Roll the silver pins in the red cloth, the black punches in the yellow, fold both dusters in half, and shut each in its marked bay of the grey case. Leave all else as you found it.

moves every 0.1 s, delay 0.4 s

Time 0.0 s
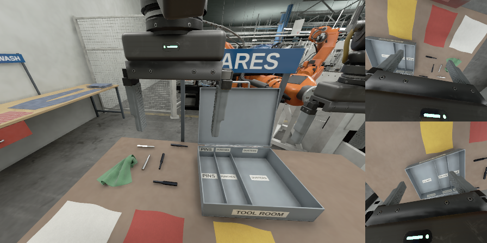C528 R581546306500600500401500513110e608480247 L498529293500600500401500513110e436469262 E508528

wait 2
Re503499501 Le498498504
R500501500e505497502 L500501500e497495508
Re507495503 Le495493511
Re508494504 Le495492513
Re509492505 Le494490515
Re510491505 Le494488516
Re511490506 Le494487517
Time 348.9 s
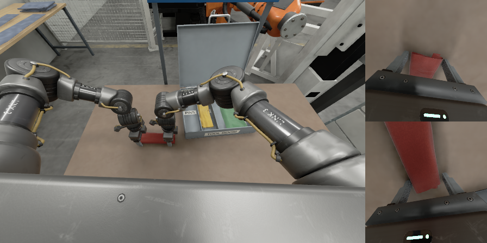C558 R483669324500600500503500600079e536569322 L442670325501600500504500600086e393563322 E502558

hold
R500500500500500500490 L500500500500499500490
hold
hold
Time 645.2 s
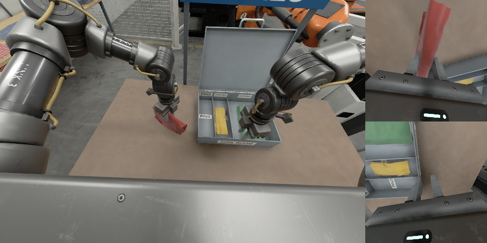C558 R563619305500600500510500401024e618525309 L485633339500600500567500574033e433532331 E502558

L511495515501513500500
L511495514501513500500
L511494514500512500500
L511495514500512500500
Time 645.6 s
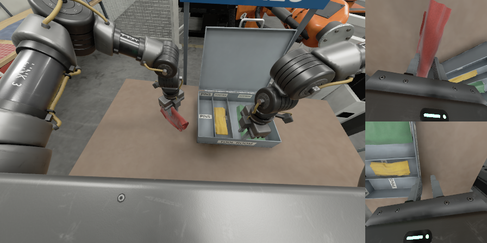C558 R563619305500600500510500401024e618525309 L490632345500600500579500561033e439531331 E502558

L512495515500513499500
L511495515500512500500
L511495514500512500500
L510496513501511500500
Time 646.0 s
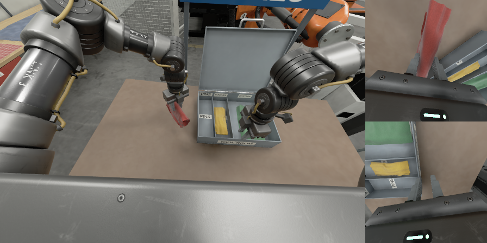C558 R563619305500600500510500401024e618525309 L495630351500600500589500546033e445530331 E502558

L507496508501507500500
hold
hold
hold
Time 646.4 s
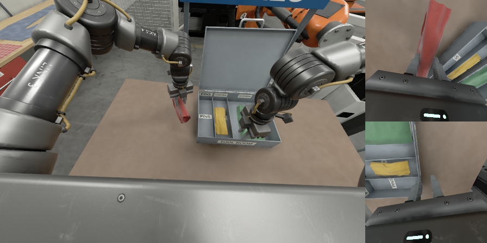C558 R563619305500600500510500401024e618525309 L499629357500600500596500530033e451530330 E502558

hold
hold
hold
hold
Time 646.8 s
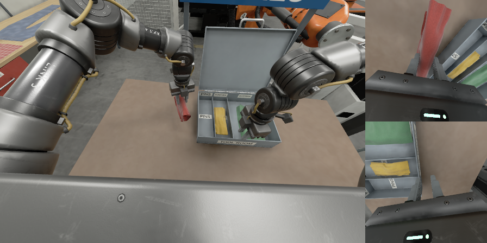C558 R563619305500600500510500401024e618525309 L500629358500600501596500527033e453529330 E502558

L499499500499501500500
hold
L500498499500500500500 B500500499
B500500496
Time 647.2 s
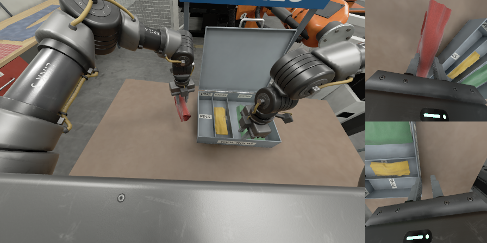C558 R563619305500600500510500401024e618525309 L500629358500600501596500527033e452529330 E502558

B501500493
B501500490
L500499500 B501500489
B501500487
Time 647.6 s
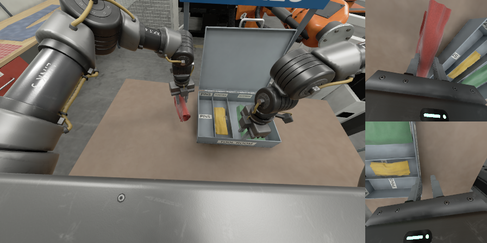C558 R563619305500600500510500401024e618525309 L500629358500600500596500527033e453529329 E502558

B502500485
B502500484
B502500483
B501500483
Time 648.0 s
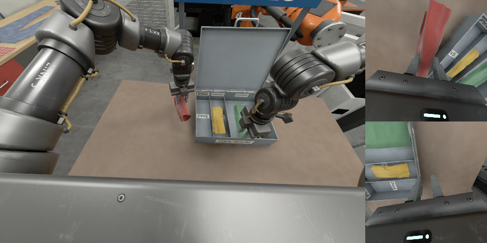C558 R563619305500600500510500401024e618525309 L500629358500600500596500527033e453529329 E502558

B501500483
B502500484
B502500485
B501500486
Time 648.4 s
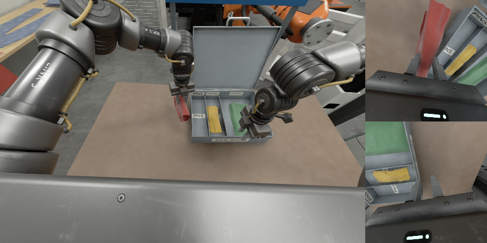C558 R563619305500600500510500401024e618525308 L500629358500600500596500527033e453529329 E502558

B501500489
B501500491
B501500493
B501500495
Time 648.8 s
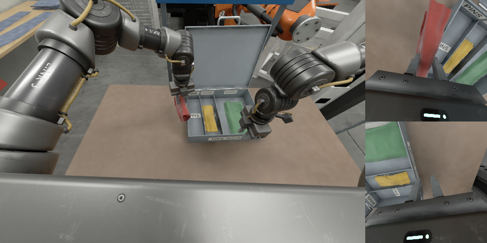C558 R563619305500600500510500401024e618525308 L500629358500600500596500527033e453529329 E502558

B500500497
B501500488
B503500470
L502498499 B505500453
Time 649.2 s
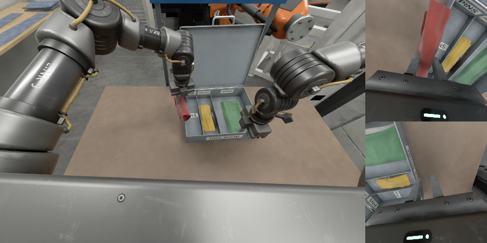C558 R563619305500600500510500401024e618525309 L500629358500600500596500527033e453529330 E502558

R503500499 B505500446
L504499500 B505500449
R501500499 B504500461
B502500480
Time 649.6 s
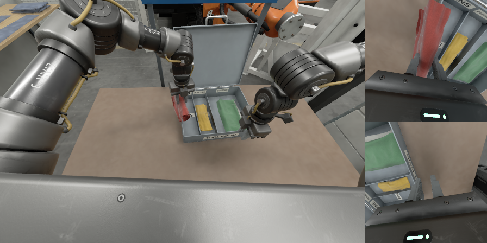C558 R563619305500600500510500401024e619525309 L500629358500600500596500527033e453529330 E502558

R496499499 L495498499
R496499500
hold
hold
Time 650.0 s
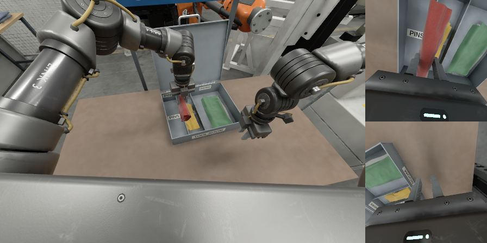C558 R563619305499600500510500401024e617525308 L500629358499600500596501527033e452530329 E502558

hold
hold
hold
hold
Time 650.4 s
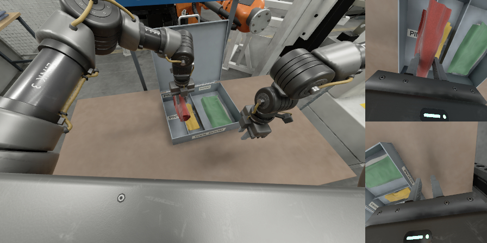C558 R563619305500600500510500401024e618525309 L500629358500600500596500527033e453530329 E502558

hold
hold
hold
hold
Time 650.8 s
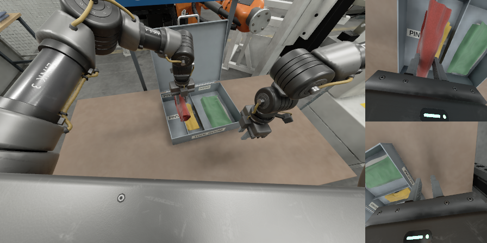C558 R563619305500600500510500401024e618525309 L500629358500600500596500527033e453530330 E502558

hold
L499508499
L498518499
L498523499
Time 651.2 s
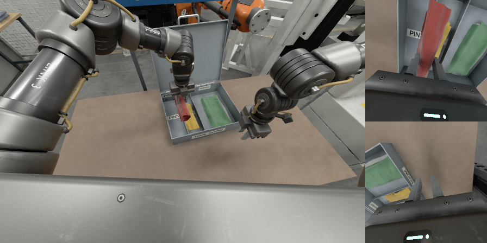C558 R563619305500600500510500401024e618525309 L500629358500600500596500527033e452530330 E502558

L498522500
L497522499
L497522499
L498521499
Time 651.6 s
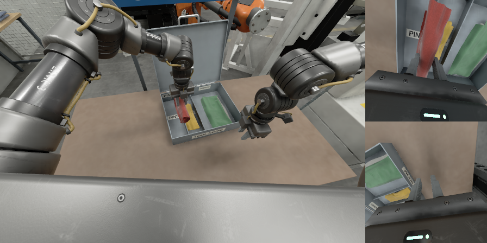C558 R563619305500600500510500401024e618525309 L500635358500600500596500527033e453534330 E502558

L498520499
L498518499e497519502
L499516499
L498514499
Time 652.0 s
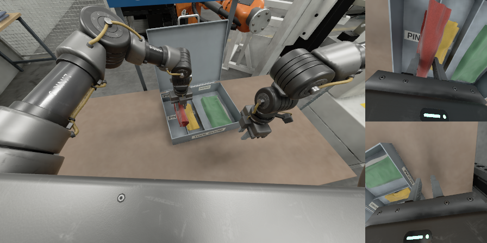C558 R563619305500600500510500401024e618525309 L499645358500600500596500527033e453542331 E502558

L496512499
L494510497
L493507498
L492505497
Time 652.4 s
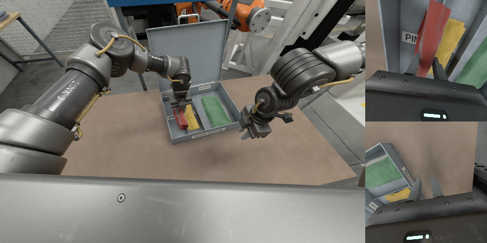C558 R563619305500600500510500401024e618525308 L498652358500600500596500527033e453548332 E502558

L492505497
L492505497
L492504497
L492504497
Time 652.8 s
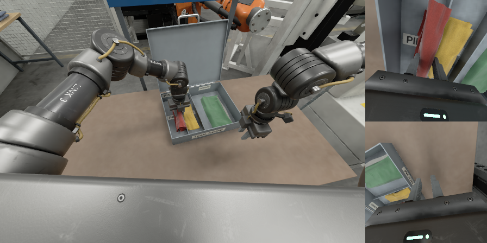C558 R563619305500600500510500401024e618525309 L495657357500600500596500527033e451551332 E502558

L492504498
L493505498
L493505498
L493505497
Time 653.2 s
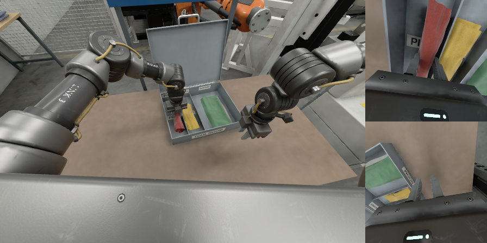C558 R563619305500600500510500401024e618525309 L492659356500600500596500527033e448552333 E502558

L492504497
L493504498
L493504498
L495504498
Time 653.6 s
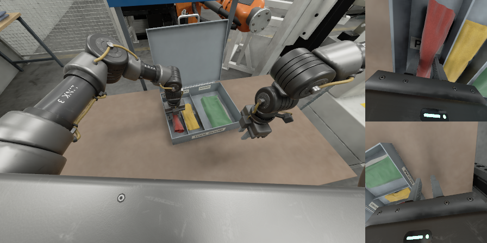C558 R563619305500600500510500401024e618525309 L489662355500600500596500527033e445554333 E502558

L497503499
hold
hold
hold
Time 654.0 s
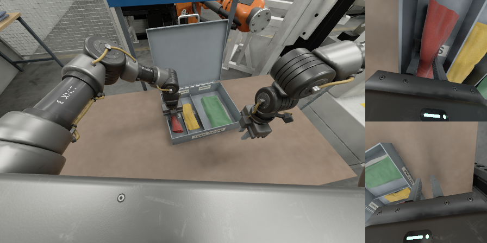C558 R563619305500600500510500401024e618525309 L486664354500600500596500527033e443555333 E502558

L501499499
L501500499
L501501499
L500502500
L500502500e499506500
L500502499e497509500
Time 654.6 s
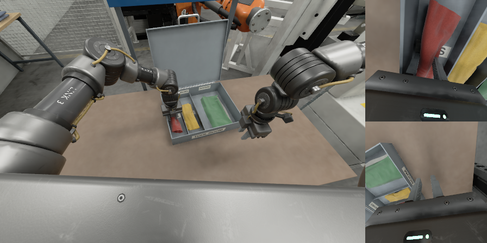C558 R563619305500600500510500401024e618525309 L486665354500600500596500527033e443556333 E502558

hold
L500499500
hold
hold
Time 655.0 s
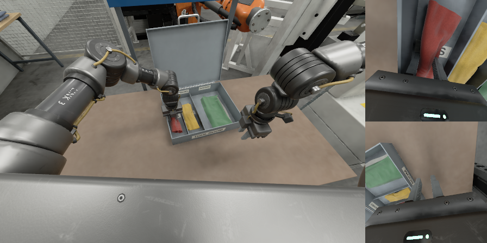C558 R563619305500600500510500401024e618525309 L486666354500600500596500527033e442558333 E502558

L500501499500500500490
hold
hold
hold
